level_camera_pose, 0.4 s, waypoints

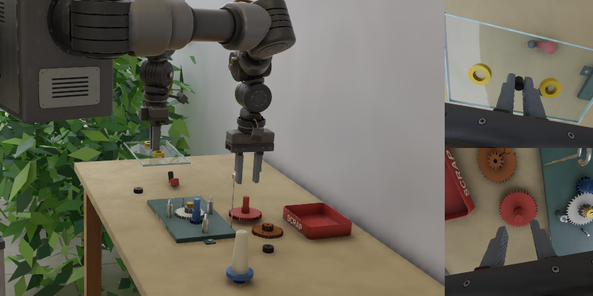R 87 518 1636, -1 100 0, -94 -1 -35, 35. L -167 518 1899, 0 100 0, 34 0 -94, 13. Base. Camera 627, 1 26 97, 100 -5 0
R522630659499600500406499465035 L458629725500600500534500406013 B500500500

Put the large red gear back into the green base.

R522644659500600500406500466035 L458629725500600500534500406000
